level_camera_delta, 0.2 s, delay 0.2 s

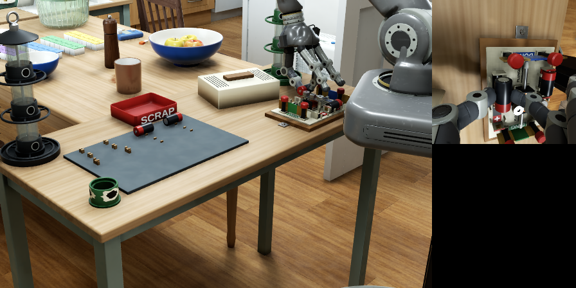R 258 578 1660, 21 95 -23, 65 -31 -70, 18, tips 0 -23 175, 30 102 174, 0 19 177, -30 97 176. Base. Camera 1403, 0 42 91, 100 -1 0

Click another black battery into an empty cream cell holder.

R499507501500501500485t500522491i500507495m500467483r500500500 B500500500
